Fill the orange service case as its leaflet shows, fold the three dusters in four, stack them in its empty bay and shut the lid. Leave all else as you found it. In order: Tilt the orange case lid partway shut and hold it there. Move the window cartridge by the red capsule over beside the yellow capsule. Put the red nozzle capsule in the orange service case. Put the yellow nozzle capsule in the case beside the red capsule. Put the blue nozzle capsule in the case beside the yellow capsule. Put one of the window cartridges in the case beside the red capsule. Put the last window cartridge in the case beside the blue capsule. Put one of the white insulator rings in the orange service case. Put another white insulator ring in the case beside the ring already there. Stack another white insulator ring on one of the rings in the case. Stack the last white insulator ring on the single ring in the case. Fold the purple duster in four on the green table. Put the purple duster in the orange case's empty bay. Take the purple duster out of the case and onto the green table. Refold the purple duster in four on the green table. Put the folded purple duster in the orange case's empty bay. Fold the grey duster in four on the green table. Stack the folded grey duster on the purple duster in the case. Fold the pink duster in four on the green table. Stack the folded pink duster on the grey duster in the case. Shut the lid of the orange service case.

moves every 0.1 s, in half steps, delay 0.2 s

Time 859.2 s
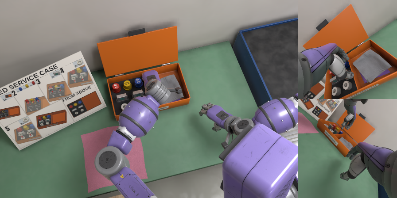C566 R557798356490598514444483581055t515514625i521585626m504583626r488582622e641731355 L501789391498600507524507403046t515484624i521422626m504423625r488422622e466744297

R436496479496510498500t500499500i500500499m500499500r500497500e406506520 L441502441497500500500
R436498479496510498500t500504499i500498499m500497499e409508513 L440500442
R435500480496508498500t500501500i500498500m500499500e410510507 L440504442497500500500
R435502480496508498500t500503500m500499500e413512502 L440506442
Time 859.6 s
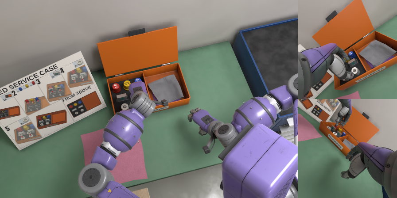C566 R543797351493599511450487585049t515515625i521580625m504578625r488578622e621732360 L488789378499600505524505403046t515484624i521422626m504423625r488422622e456743284

R435502480496508498500t500499500e417512497 L440506442
R435502480496508498500e418510492 L438506441
R436502482497508500500t500499500e423510488 L440506442497500500500
R433502481497508500500e424512485 L437506442
